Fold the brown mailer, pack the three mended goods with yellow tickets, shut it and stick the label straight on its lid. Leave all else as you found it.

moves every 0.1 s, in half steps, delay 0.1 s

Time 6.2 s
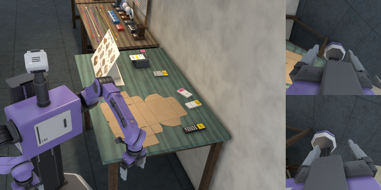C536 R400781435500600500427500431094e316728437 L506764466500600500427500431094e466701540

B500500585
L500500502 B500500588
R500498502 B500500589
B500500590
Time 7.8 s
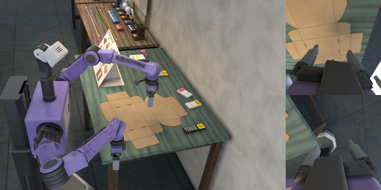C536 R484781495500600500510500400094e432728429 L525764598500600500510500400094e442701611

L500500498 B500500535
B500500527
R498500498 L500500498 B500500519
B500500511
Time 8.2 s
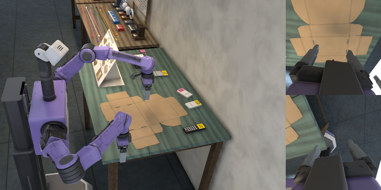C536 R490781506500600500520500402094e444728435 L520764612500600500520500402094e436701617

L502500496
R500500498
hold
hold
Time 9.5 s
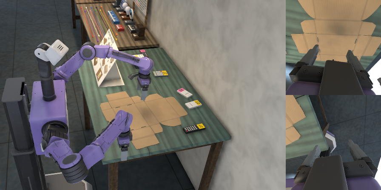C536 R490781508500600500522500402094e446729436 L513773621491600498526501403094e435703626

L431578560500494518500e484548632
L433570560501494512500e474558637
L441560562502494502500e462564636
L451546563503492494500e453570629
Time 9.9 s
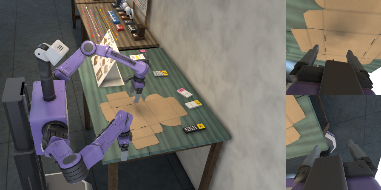C536 R490781508500600500522500402094e446729436 L502785630482598497529503404094e433709646

L464532564505492486500e446572617
L476518562506490481500e443568600
L483508560508488479500e443560581
L489502553508488479500e449550563
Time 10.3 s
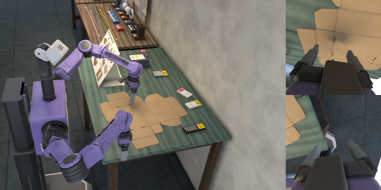C536 R490781508500600500522500402094e446729436 L496790640489599499534503406094e425720666

L492498541506488481500e458538546
L495498529e472526529
hold
hold
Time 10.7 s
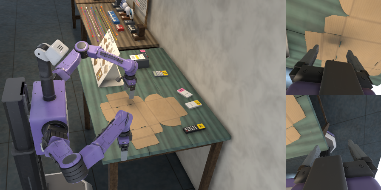C536 R490781508500600500522500402094e446729436 L495790647499600502540503408094e418727674

hold
R499500508500498498486
R498502546505492491500
R498502593511484483500
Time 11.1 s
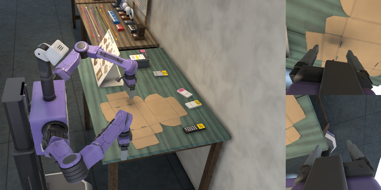C536 R490781508501600500522500402080e446729436 L495790647499600502540503408094e417728675

R498504631514478477500
R499504649516474474500e554452569
R498506655518472472500e557456577
R496506655518472472500e560464583
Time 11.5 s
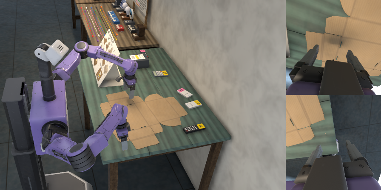C536 R490782527512599507533503406080e452722444 L495790647499600502540503408094e417728675

R496504655520472472500
R496504655520472472500
R496504655520470472500e549476598
R496504655520470472500e545482602
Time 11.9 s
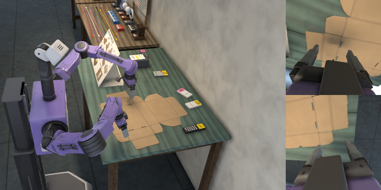C536 R490783552525595518547505412080e461715458 L495790647499600502540503408094e417728675

R496504655520470472500e542490607
R496504655520472472500e538494611
R496504655520472472500e532498614
R496502657520472472500e528504614
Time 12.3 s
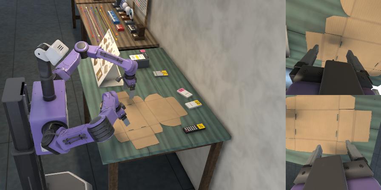C536 R490784576535588531561504421080e468712476 L495790647499600502540503408094e417728675

R496504655520472472500e522512614
R497504647518474472500e518518607
R498502607514480481500e511516577
R498500562
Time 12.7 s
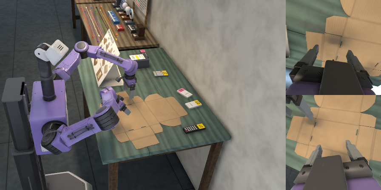C536 R489785600542580544572500431080e472713494 L495790647499600502540503408094e417728675

hold
R499498506504498498500
hold
R500500500
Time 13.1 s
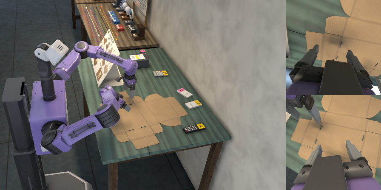C536 R489784605542577548575500434080e473715500 L495790647499600502540503408094e417728675

hold
R504522500
R508564503
R510596505e525546528
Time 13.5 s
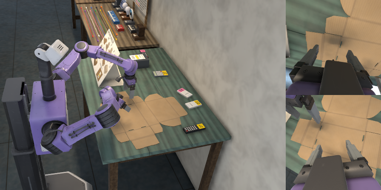C536 R489786605543577548575500434080e473715499 L495790647499600502540503408094e417728675

R510606505
R508590503
R504572502
R499548492
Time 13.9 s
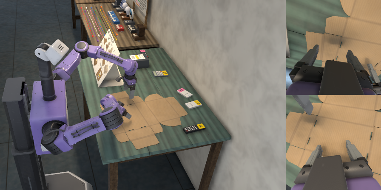C536 R491801606542577548575500434080e476722504 L495790647499600502540503408094e417728675

R496528476
R492512461
R492510451
R491510445e502500456
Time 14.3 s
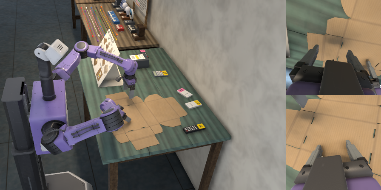C536 R491805603543576549575500434080e478724503 L495790647499600502540502408094e417728675

R491510445e502500456
R489510445e500500456
R489510443e498498454
R489510443
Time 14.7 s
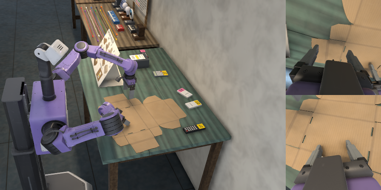C536 R489805595543576549575500434080e478723496 L495790647499600502540502408094e417728675

R489510443
R489510445
R491510445
R491510445
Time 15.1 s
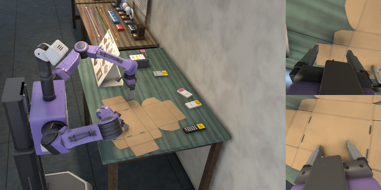C536 R487805587543575549575500434080e477723488 L495790647499600502540502408094e417728675

R491510443
R492510453
R493510466
hold
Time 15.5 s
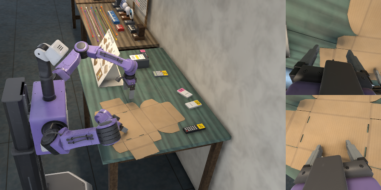C536 R486805579543575550575500434080e476723480 L495790647499600502540502408094e417728675

hold
hold
hold
R500512498 L493536511500494500460
R500516500 L486572519500488500460
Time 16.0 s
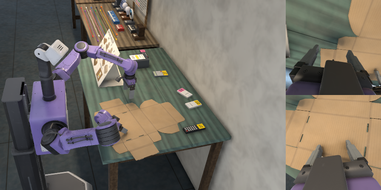C536 R486805578543576549575500434080e475723479 L495790647499600502540502408094e417728675

L482594526500486500460
L486588523500490500482e490536519
L493568515
R500516502 L495550509
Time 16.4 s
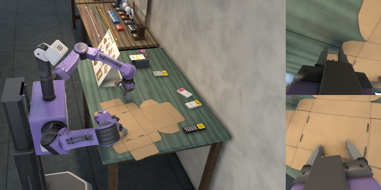C536 R486805578543576549575500434080e475723479 L492802650499600502545503411036e416732677

L498530504502498500500
hold
hold
hold
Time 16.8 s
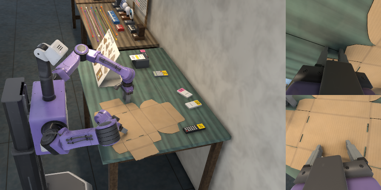C536 R486805578543576549575500434080e475722480 L492808651499600503546503411036e416735678

hold
hold
L504504502
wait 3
L508504497
L511504491
L515504485
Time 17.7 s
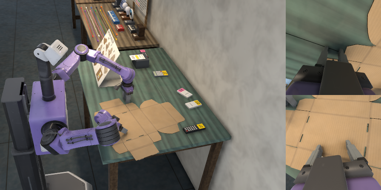C536 R486805578543576549575500434080e475722480 L492808651499600503546503411035e416735678

L514502483
L511502485
L507498491
L507482491
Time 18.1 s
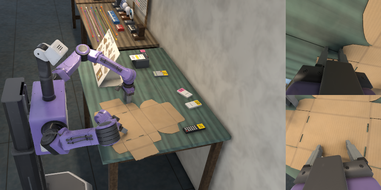C536 R486805578543576549575500434080e475722480 L493808649498600503546504412035e418734677

L509462489
L513448483e503482492
L514444475e505482490
L517448468
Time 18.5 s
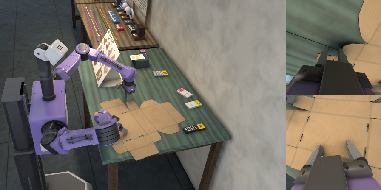C536 R486805578543576549575500434080e475722480 L494802648498600504546504412034e418732676

L519452464494500499500
L512460477482502498500
L503472494464502497500
L502504504438504498500
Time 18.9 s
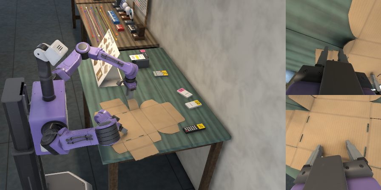C536 R486805578543576549575500434080e475722480 L496794644499600499546500411036e420729674

L510530503415508496500
L519552486401512495500
L526554474399516495500e513594515
L529532463412522504500
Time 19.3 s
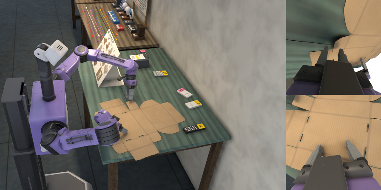C536 R486805578543576549575500434080e475722480 L497799643499590457542461418036e416738679

L530508459431528514488
L532488455452530524500
L530484455468530527491
L523488466482522520500
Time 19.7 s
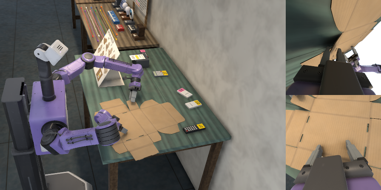C536 R486805578543576549575500434080e475722480 L501800637484567428536436432016e426748675

L514494481493512511483
L505502493
L500506498500502502500
R498516502 L500508500
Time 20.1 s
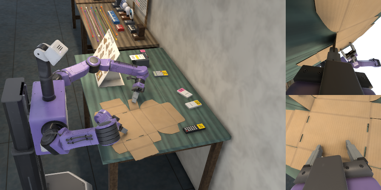C536 R486805578544576549575500433080e475722480 L503799634475563426535435433002e435750668

hold
hold
hold
L491500495508502479500
L483494491516502454500
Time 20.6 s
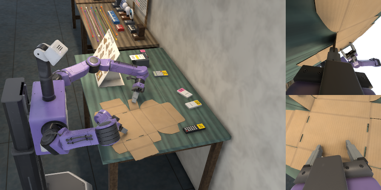C536 R486805578544576549575500433080e475722480 L503799634475562426534434433002e435750668

L477490490524504432500e385470581
L471490489523508422500e374488578
L471492489523512420500e375504565
L471498489521518420500
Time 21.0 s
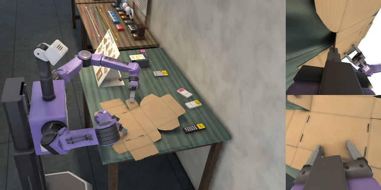C536 R486805578543576549575500434080e475722479 L500797633500575434511434425002e421746678

L473502490519524420500
L473504492517530422500
L478508496517536424500
L478510498517540426500
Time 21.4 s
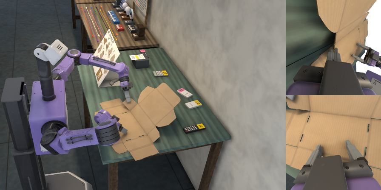C536 R486805578543576549575500434080e475722480 L496796632529574439476444421002e402749686

L482512498518544428500
L484512499520546430500
L486510501524548432500
L488510501528550433500
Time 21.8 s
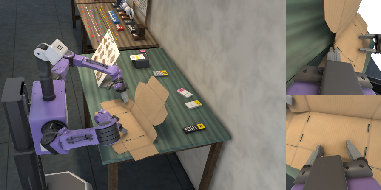C536 R486805578543576549575500433080e475722480 L494797632544563436441466426002e390753688

L488508501534550435500
L490506499538550436500
L492506497541548438500
L491506495545546438500
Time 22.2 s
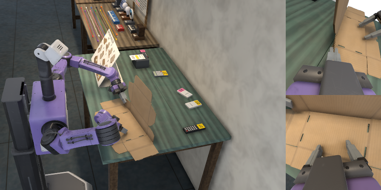C536 R486805578543576549575500434080e475722480 L492798632549556434418503442002e385755688

L489506493547538438500
L487508491550530435500
L485508489550522435500
L485508487548516435500
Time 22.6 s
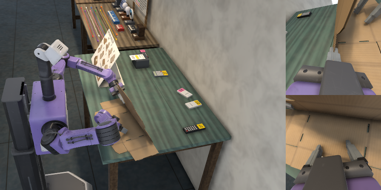C536 R486805578543576549575500434080e475722480 L490799632556553437418544464002e381755688

L489506489536510453500
hold
hold
L499500494
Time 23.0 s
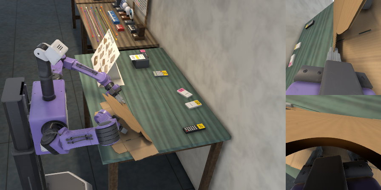C536 R486805578543576549575500434080e475722479 L489800631566549443430568478002e374756687

L499500494502502500500
hold
hold
hold
L506498497488496519500
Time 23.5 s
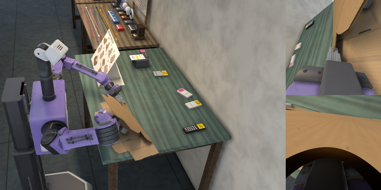C536 R486805578543576549575500434080e475722480 L488800631566549443431569479002e374756687

L510496499473492539500
L514494501461486556500
L514494503457484562500
L514494503457478562500
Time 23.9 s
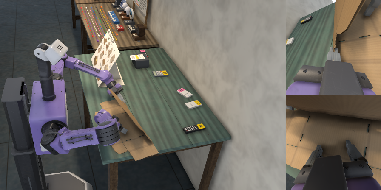C536 R486805578543576549575500434080e475722480 L490799631558553439420550467002e377755688

L514496501459474562500
L514496501461468562500
L514496501462468564500e536498501
L516498501466470565500e542498500
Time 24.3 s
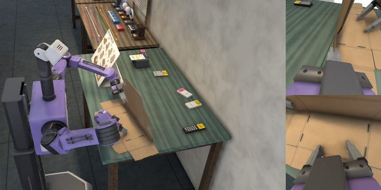C536 R486805578543576549575500434080e475722480 L491799632548557434415511448002e384754688

L516498503468472567500e550498499
L518498502468474569500e556494497
L516498501470476567538e556494495
L503496490477482552500
